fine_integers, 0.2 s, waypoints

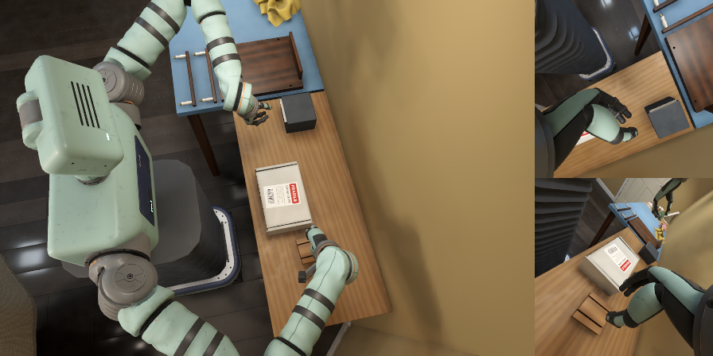R 479 -195 183, 0 -10 -99, 0 99 -10, 40, tips 13 13 104, 18 66 105, 3 66 106. L 428 220 247, 78 32 -54, 51 18 84, 17, tips 12 -24 104, 18 -54 105, 3 -54 105. Base. Camera 325 -317 1127, 7 34 -94, 98 -20 0
47855,-19539,18279,27,31340,-1624,4015,1281,1323,10432,1759,6588,10517,340,6608,10572,42768,22027,24717,13500,19544,10960,1717,1248,-2425,10449,1807,-5382,10529,308,-5422,10480,0,0,0

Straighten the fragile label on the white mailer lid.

47833,-21712,19024,5,31385,-1699,4032,1278,1250,10442,1790,6554,10525,289,6624,10601,42779,22038,24716,13494,19550,10951,1716,1252,-2372,10448,1806,-5436,10528,306,-5423,10482,-2,-4,3
